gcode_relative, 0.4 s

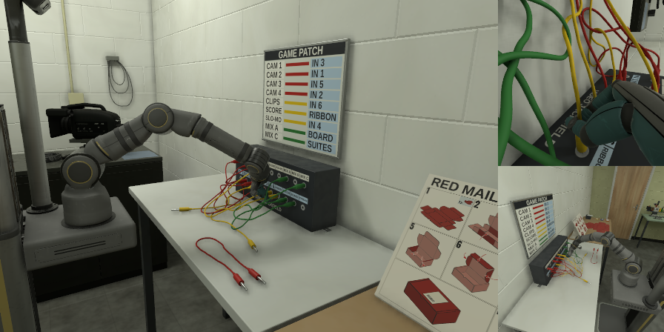R 623 -134 65, 65 -9 -75, -7 98 -18, 0, tips 21 39 101, 15 39 104, 6 38 53. Base. Camera -21 -1065 459, 50 83 -24, 86 -51 1

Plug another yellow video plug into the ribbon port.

G91 G1 X4.5 Y0.6 Z1.0
M100 (base) -0.4 0.1 0.0
